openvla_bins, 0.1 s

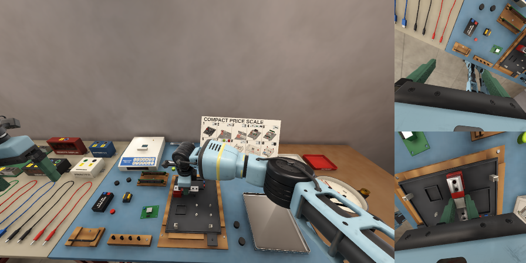R -48 255 592, -1 84 55, 2 -55 84, 24. L -444 130 350, 5 85 53, 98 -15 14, 110. Base. Camera 601, 0 -84 -55

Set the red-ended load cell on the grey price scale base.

128 128 128 128 128 128 0 129 137 129 126 127 124 255 128 128 128
